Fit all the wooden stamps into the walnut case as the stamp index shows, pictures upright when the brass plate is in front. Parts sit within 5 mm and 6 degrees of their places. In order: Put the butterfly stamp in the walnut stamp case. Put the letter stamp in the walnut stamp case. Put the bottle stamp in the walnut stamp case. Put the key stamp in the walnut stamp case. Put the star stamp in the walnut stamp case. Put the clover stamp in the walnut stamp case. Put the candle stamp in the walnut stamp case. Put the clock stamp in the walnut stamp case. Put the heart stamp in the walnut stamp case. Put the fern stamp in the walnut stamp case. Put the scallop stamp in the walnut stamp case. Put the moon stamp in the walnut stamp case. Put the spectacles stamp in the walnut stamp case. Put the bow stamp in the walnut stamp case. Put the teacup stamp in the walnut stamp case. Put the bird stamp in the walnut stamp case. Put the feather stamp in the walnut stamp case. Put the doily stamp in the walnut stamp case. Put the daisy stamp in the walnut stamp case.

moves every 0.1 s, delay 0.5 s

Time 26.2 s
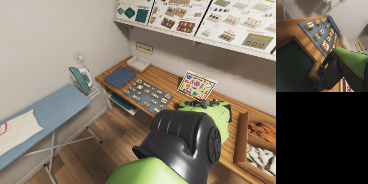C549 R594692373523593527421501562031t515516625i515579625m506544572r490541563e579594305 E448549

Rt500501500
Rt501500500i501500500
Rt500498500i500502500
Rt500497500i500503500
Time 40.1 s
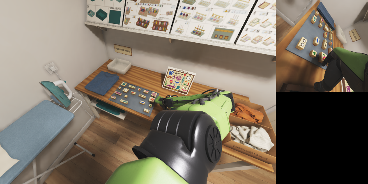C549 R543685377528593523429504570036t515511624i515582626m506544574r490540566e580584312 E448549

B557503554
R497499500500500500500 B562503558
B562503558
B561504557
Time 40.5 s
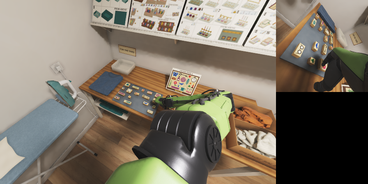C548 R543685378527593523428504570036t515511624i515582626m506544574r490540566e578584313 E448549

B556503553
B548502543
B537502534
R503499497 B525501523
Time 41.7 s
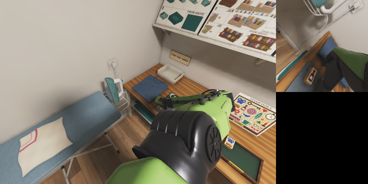C549 R543685377528593523429504570036t515511624i515582626m506544574r490540566e580584313 E448549

R501507500501500501500t500499500i500501500 B500500500
R501515501502501501500
R501519500502501500500
R500519500502500500500i500501500
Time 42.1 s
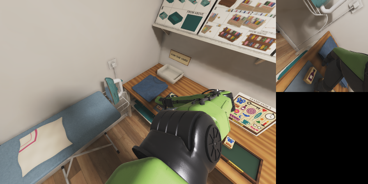C549 R544685377528593522428504570036t515511624i515582626m506544574r490540566e580584312 E448549

R500517500502500501500
R499514500
R499508500501500500500
hold
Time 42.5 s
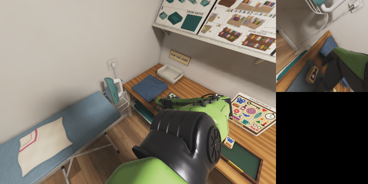C549 R544690377527593524429502570037t515511624i515583626m506544574r490540566e579591308 E448549

hold
hold
Rt500506500i500496500
hold
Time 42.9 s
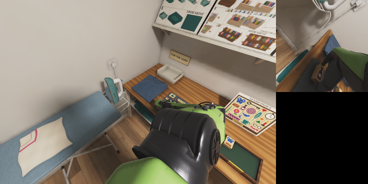C549 R544696377526593526429500570038t515511624i515583626m506544574r490540566e575599304 E448549

Ri500496500
Rt500504500i500495500
Rt500498500i500495500
Rt500501500i500498500m500500499r500500499
R500495500m500500498
R500487500499500500500t500504500i500498500r500500498
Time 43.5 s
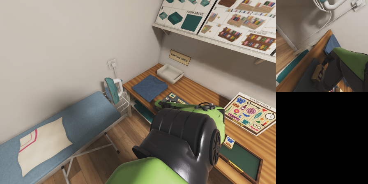C549 R544696377526593526429500570032t515515624i515580626m506544574r490540566e575599304 E448549

R500477502498501499500m500500498
R499470503497504498500
R496472507499510498500r500500499
R494481512503520499500
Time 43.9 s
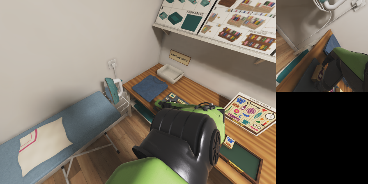C549 R544695377526593526429500570032t515514624i515578626m506544573r490540565e576598305 E448549

R493490517506527499500
R492497519507529499500
R492500520505529499500
R492500521503529500500
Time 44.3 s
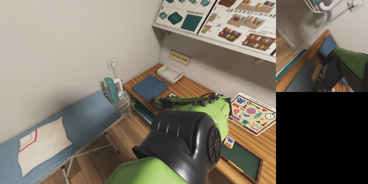C549 R543684380531593522437503578031t515515624i515578626m506544571r490540564e579586312 E448549

R492499521502528500500
R494498519501525500500
R496498515500520501500
R497498512500516501500
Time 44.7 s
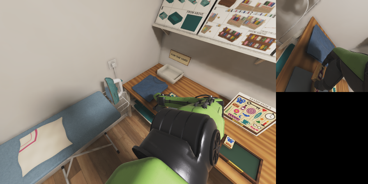C549 R540682387540591514476496597031t515515624i515578626m506544571r490540563e572598311 E448549

R498498508500511501500
R499498504500505500500
hold
hold
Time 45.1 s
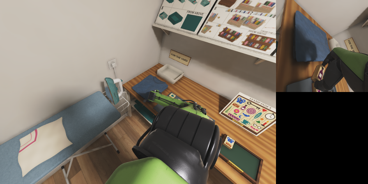C549 R538682394541591500511495599031t515515624i515578626m506544571r490540563e558608314 E448549

hold
hold
B498500497
B492500488
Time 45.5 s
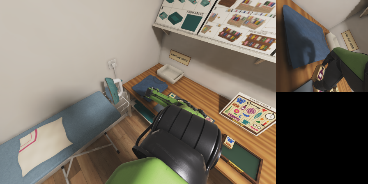C549 R538682396540591496519496598031t515515624i515578626m506544571r490540563e553610316 E448549

B484500475
R503499498 B475501462
B467501451
R503500498 B461502442
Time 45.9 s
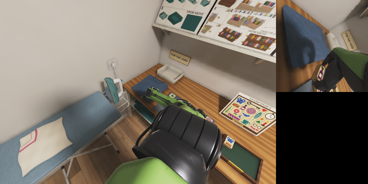C549 R538682396540591497518496598031t515515624i515578626m506544571r490540563e553610316 E448549

B457503434
R501499498500501500500 B453503429
B451503427
R500499499 B450503425
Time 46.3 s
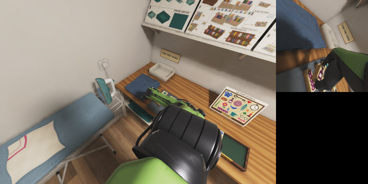C549 R538682395541591496518496598031t515515624i515578626m506544571r490540563e553610315 E448549

B452503426
B454503430
B459503437
B464502447
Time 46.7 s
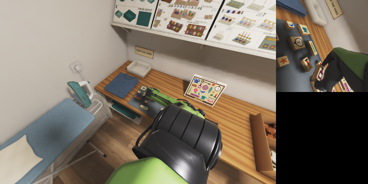C549 R538682395540591496519496598031t515515624i515578626m506544571r490540563e553610315 E448549

R498499500 B471502458
B479501469
B488501482
R497500502
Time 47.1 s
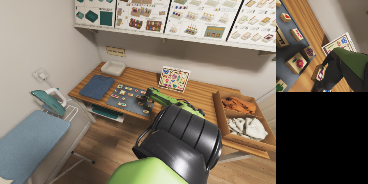C549 R538682396540592496519496598031t515515624i515578626m506544571r490540563e552610316 E448549

R496500502
hold
hold
hold
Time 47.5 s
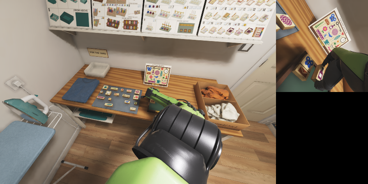C548 R537682396540592496519495598031t515515624i515578626m506544571r490540563e552610316 E448549

R502506498500500501500 B500500500
R502512499499499502500
R501514500
R500512500499500502500
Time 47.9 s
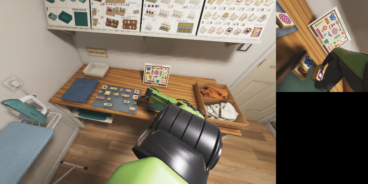C549 R538682396540591496519496598031t515515624i515578626m506544571r490540563e553610316 E448549

R501510499
R501509500499500501500
R499509500499500501500
R499508500499500501500
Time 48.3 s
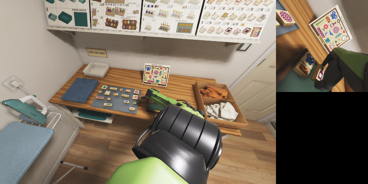C549 R538687395538592495518498598031t515515624i515578626m506544571r490540563e551611315 E448549

R500506500
R499504501500500501500
hold
R500501500
